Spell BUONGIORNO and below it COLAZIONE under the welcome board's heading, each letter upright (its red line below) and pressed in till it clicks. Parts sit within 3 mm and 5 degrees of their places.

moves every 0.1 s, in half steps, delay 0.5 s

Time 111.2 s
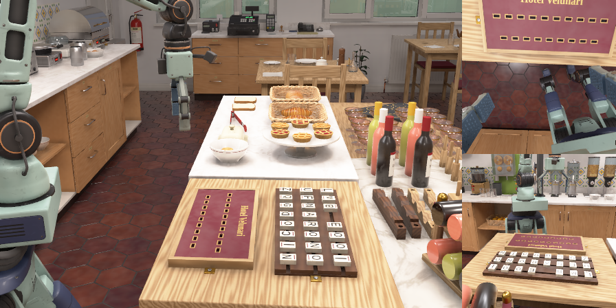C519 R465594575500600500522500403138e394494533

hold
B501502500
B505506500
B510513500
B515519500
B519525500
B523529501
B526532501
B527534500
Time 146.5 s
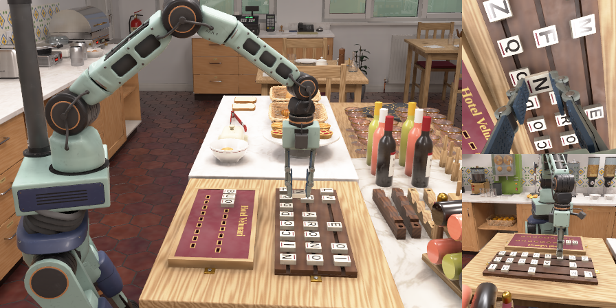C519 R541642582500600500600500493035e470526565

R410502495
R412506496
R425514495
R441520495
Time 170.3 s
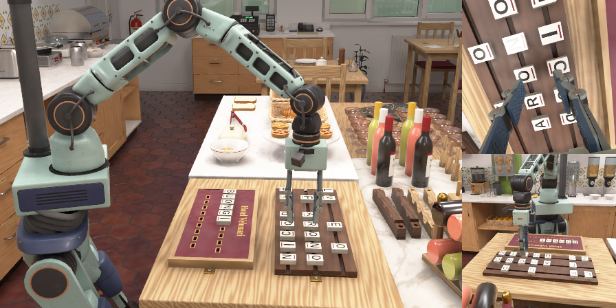C519 R542643541499600500400499508047e471528572

R500500500
hold
hold
R500510500
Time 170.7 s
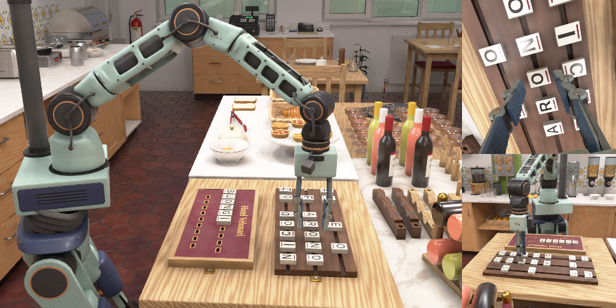C519 R546646540500600500400500508047e475533570

R499522502
R499526502
R500522500
R501516498
R500512500
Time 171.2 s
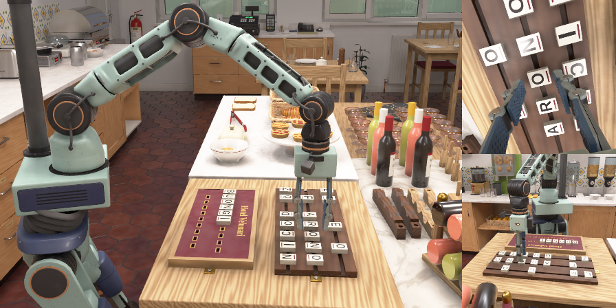C519 R546647540500600500400500508047e475533570

hold
hold
R500500500500498500479
hold
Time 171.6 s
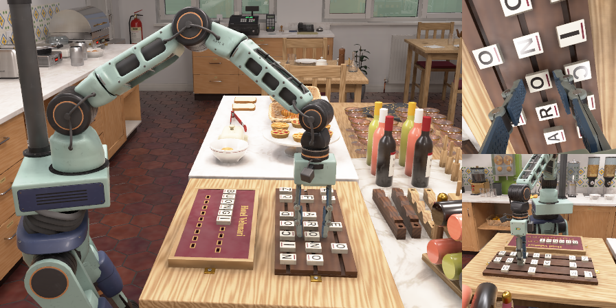C519 R546652540500600500400500508047e477535570

R500500500500500500500
hold
hold
hold
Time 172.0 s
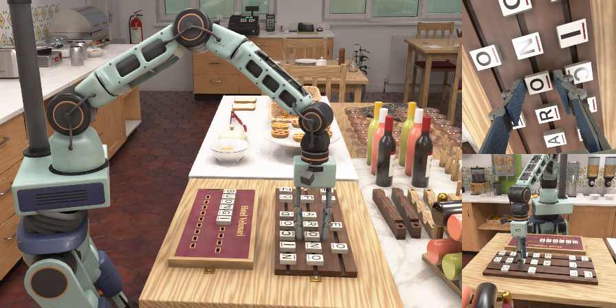C519 R546653540500600500400500508047e477536570

R501496498
R500484500
R500472500
R492464503
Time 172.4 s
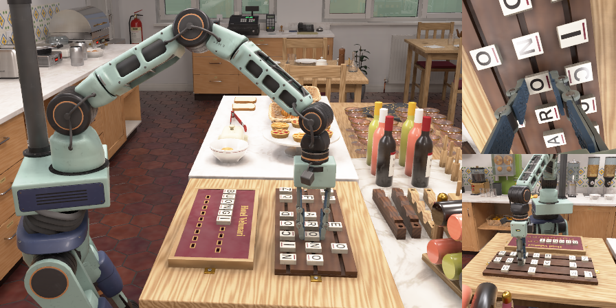C519 R546653540500600500400500508035e477536570

R483462503
R467468505
R450476508
R430484515
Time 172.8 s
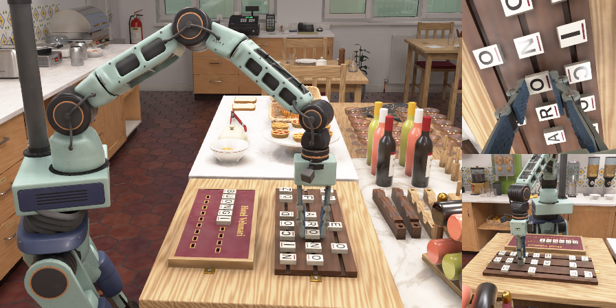C519 R546650540500600500400500508035e477535570

R417490518
R410496519
R411498517
R411500517
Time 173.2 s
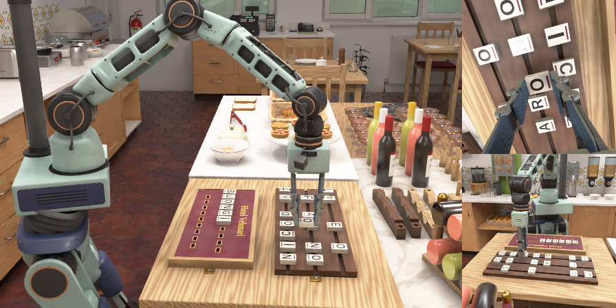C519 R541643541501600500400501508035e472529571

R410500519
R413504518
R416508517
R427514516
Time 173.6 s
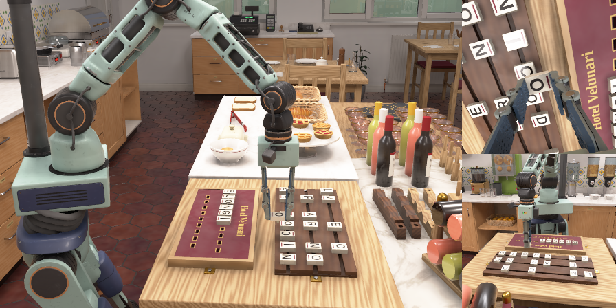C519 R521641546501600500400501507035e459515574

R440520512
R461526509
R478524505
R488516503
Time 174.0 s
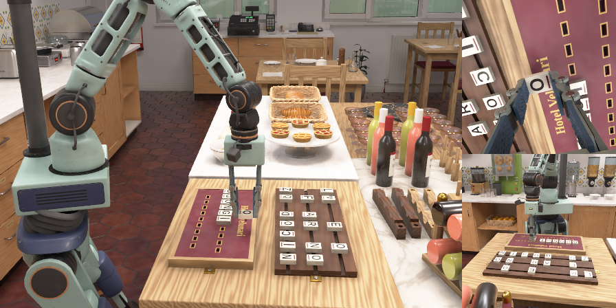C519 R501642550501600500400501507035e448507575

R493508501
R498504499
hold
hold
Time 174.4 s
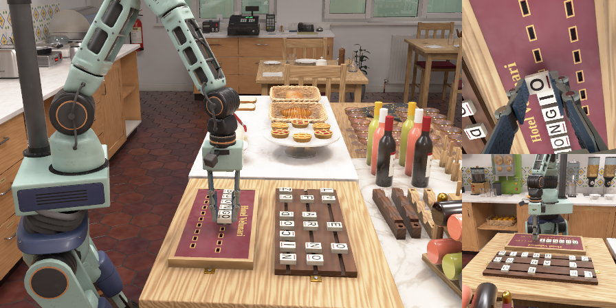C519 R492647552500600500400500507035e445505575

hold
R502502501
R502504501
R502508501
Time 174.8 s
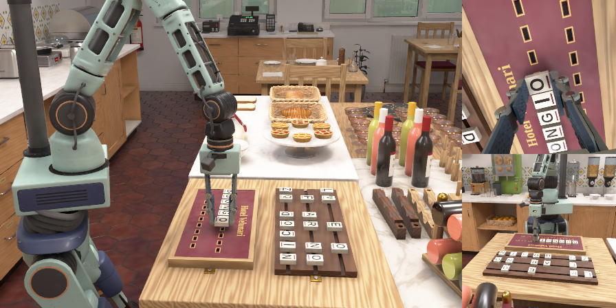C519 R491648552500600500400500507035e446506575

R500512500
R500514500
R500516500
R500518500
R500520500
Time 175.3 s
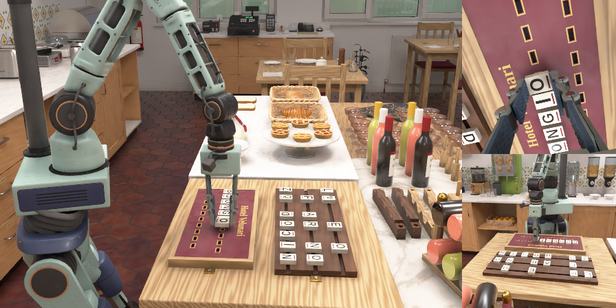C519 R491649552500600500400500507035e447506575

R500526500
R500530500
hold
R502526501
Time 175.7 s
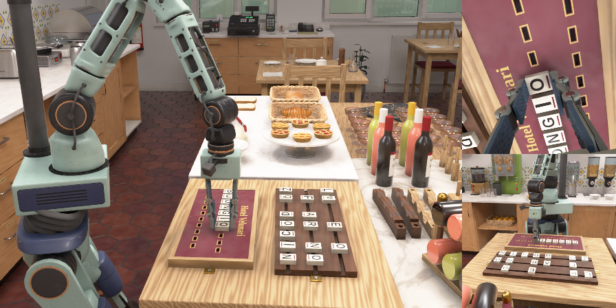C519 R491651552500600500400500507035e449507575

R502512501
R502500501
R500496500
hold
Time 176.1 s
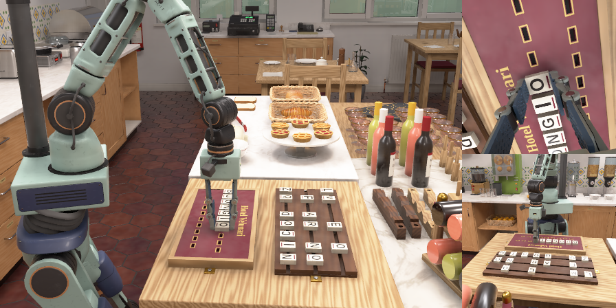C519 R491652552500600500400500507035e450508574

hold
R500500500
hold
hold
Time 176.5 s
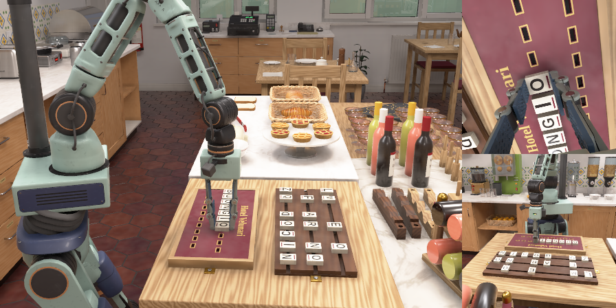C519 R491652552500600500400500507035e449507575

hold
R500500500500500500512
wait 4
R500488500
R502474501
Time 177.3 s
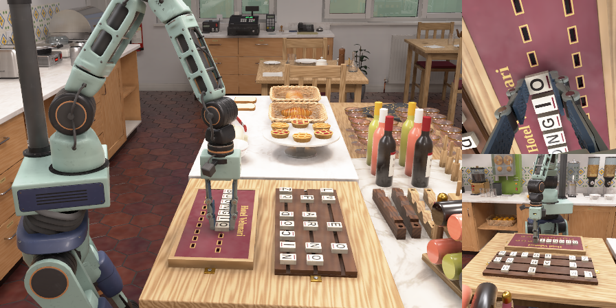C519 R491652552500600500400500507036e449507574

R506466501
R514466502
R530472502
R548478502
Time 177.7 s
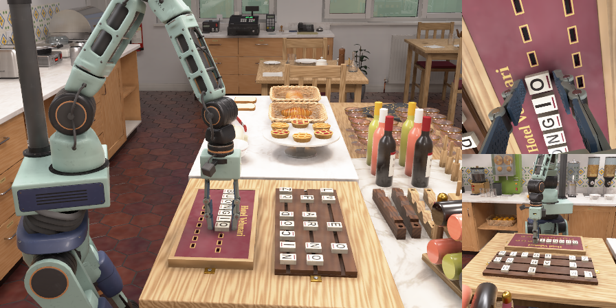C519 R491651552500600500400500507047e448507575

R567486502
R582492504
R588496504
R591500503
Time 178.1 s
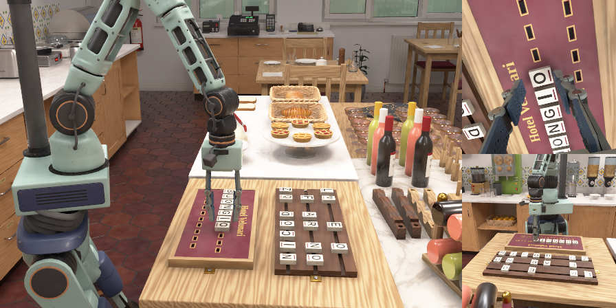C519 R492645552500600500400500507047e445505575

R591500503
R590500505
R592502506
R588506504
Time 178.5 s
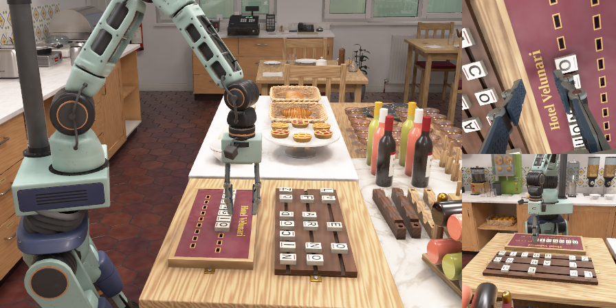C519 R509641553500600500400500507047e453510578

R578510502
R563516502
R545518503
R528520502
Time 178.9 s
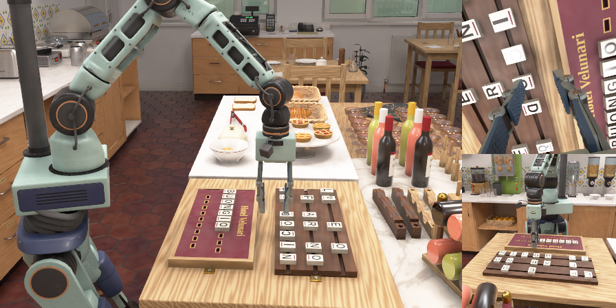C519 R528641553499600500400499508047e464520578

R513514499
R506506501
R502502501
hold
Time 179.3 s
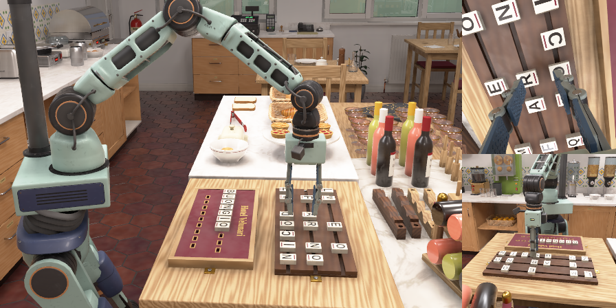C519 R544644554499600500400499508047e473531578

hold
hold
R500510500
R500520500
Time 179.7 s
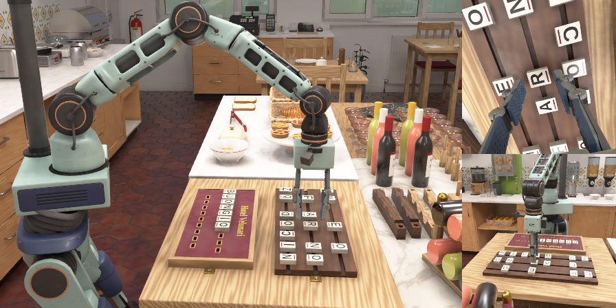C519 R547646554500600500400500508047e474533577

R500526500
R500522500
R498516499
R500512500
hold
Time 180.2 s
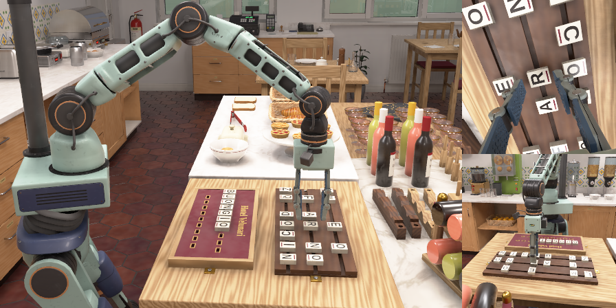C519 R547647554500600500400500508047e475533577

hold
R500498500500502500479
hold
R500500500
